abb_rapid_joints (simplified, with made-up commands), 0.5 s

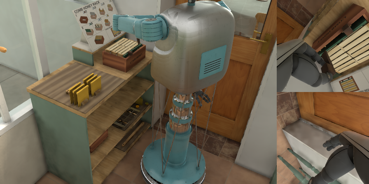R joints 31 13 -122 46 -110 76 -68, 60 -292 611, -85 -6 -52, 23 -93 -27, 96, tips 15 -12 123, 21 106 124, 4 106 125. L joints 82 3 -99 98 -146 88 125, 503 -21 1033, 94 25 -21, 12 34 93, 9, tips 15 -30 124, 16 -64 125, 6 -45 63. Torso joints 388. Base. Camera -937 1025 1822, 66 -48 -58, -57 -82 3
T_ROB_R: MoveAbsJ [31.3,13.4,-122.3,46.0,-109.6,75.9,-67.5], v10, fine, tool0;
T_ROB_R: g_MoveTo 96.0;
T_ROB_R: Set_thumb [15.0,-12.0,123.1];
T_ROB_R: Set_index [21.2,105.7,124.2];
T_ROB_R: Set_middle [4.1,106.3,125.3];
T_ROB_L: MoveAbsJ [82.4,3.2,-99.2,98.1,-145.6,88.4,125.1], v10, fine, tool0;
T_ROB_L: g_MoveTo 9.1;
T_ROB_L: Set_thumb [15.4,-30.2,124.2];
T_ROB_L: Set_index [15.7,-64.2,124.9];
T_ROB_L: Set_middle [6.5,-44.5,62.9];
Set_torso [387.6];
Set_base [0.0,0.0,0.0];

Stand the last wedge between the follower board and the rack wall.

T_ROB_R: MoveAbsJ [31.1,13.2,-122.3,45.6,-109.5,75.8,-67.7], v10, fine, tool0;
T_ROB_L: MoveAbsJ [80.8,-1.9,-102.9,90.3,-148.5,85.4,122.2], v80, fine, tool0;
T_ROB_L: g_MoveTo 0.0;
T_ROB_L: Set_thumb [16.8,-42.0,120.4];
T_ROB_L: Set_index [17.1,-53.5,122.1];
T_ROB_L: Set_middle [6.5,-44.6,62.9];
Set_base [-0.2,0.1,0.0];
